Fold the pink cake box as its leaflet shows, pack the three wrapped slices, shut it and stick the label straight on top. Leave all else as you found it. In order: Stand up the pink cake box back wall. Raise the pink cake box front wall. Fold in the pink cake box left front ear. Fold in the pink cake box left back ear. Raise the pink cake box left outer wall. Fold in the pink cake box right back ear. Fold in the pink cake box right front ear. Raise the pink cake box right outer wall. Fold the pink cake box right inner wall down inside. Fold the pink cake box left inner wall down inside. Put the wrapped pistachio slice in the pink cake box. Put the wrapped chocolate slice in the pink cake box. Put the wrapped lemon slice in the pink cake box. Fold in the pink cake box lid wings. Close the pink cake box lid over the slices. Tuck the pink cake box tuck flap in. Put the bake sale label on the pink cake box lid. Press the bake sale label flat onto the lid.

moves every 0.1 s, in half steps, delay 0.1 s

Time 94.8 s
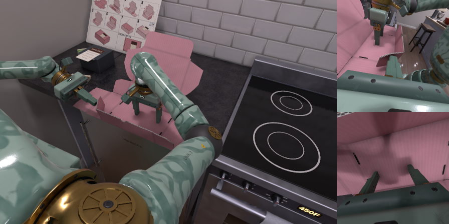C542 R485634387500600499410501544080e524596330 L444619390583535457454501411000e334588382

L569496480
L567498472
L553500476
L499500502
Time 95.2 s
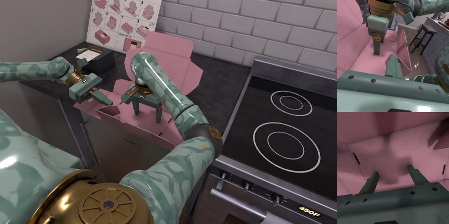C542 R485634387500600499410501544080e525596330 L457618385583535458454501411000e343591387

L439502535
L421500559501498504500
L439496574502496508500
L475492591507494517500
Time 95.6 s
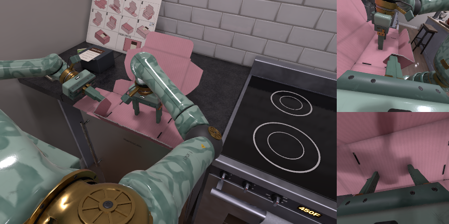C542 R485634387500600499410501544080e525596330 L444618396583538459456500410000e336588384

L500490606511490522500
L514488613512490526500
L515490614510490526500
L520496609511492524500
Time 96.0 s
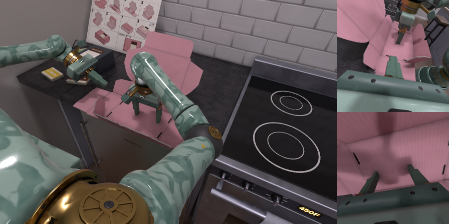C542 R485634387500600499410501544080e525596330 L445615418578554468462500408000e346582391

L524508601511498522500
L529524583508506514500e607506523
L532536566505512509500e620522512
L534546544504514505500e624522503
